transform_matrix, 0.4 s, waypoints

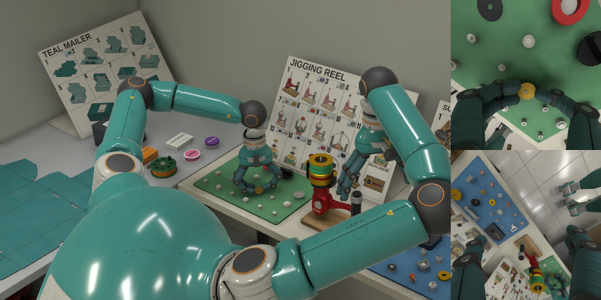R 482 -156 254, 1 0 -100, -90 43 0, 126, tips 0 -75 146, 12 74 147, -12 74 147. L 523 282 8, 0 0 -100, 79 -61 0, 20, tips 0 21 130, 12 -15 131, -12 -16 131. Base. Camera -537 -1011 1153, 51 69 -52, 77 -63 -8
right matrix: -0.431 -0.903 0.006 0.482 -0.903 0.431 0.004 -0.156 -0.006 -0.004 -1.000 0.254; gripper: 0.126; thumb: 0.000 -0.075 0.146; index: 0.012 0.074 0.147; middle: -0.012 0.074 0.147
left matrix: 0.612 0.791 0.001 0.523 0.791 -0.612 -0.004 0.282 -0.002 0.003 -1.000 0.008; gripper: 0.020; thumb: 0.000 0.021 0.130; index: 0.012 -0.015 0.131; middle: -0.012 -0.016 0.131
base: 0.000 0.000 0.000

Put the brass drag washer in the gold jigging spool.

right matrix: -0.431 -0.903 0.006 0.482 -0.903 0.431 0.004 -0.156 -0.006 -0.003 -1.000 0.254
left matrix: 0.612 0.791 0.000 0.523 0.791 -0.612 -0.003 0.281 -0.003 0.002 -1.000 0.008; gripper: 0.004; thumb: 0.000 0.018 0.128; index: 0.012 -0.013 0.130; middle: -0.012 -0.013 0.130
